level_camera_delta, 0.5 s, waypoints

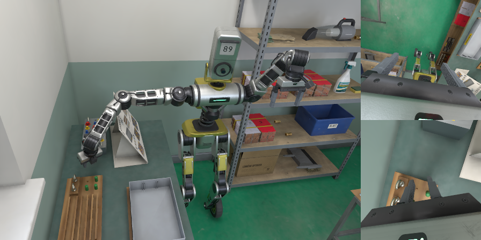R -411 1007 1049, -26 92 30, 74 0 67, 32. L 493 564 1017, 0 100 0, -98 0 -21, 110. Base. Camera 1109, 4 56 83, 100 -7 0

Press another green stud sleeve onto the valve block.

R508533410503472504500 L500500500 B500500500
